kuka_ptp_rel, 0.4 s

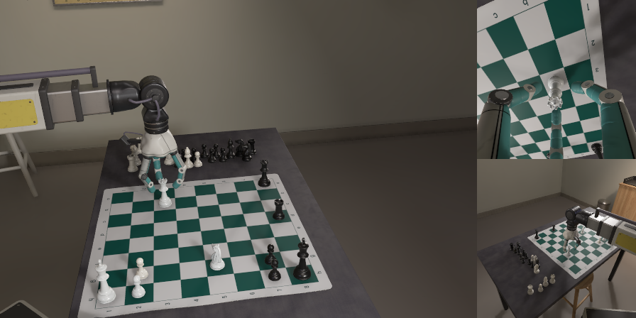R joints 38 46 46 0 -90 -35, 466 -331 67, 0 0 -100, 100 -6 0, 55, tips 0 -35 147, 31 17 146, -31 18 147. Torso joints 573. Camera -313 -1170 690, 72 54 -45, 59 -81 -2

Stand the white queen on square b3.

GRIP(55.1)
SET_torso({t1 39.7})
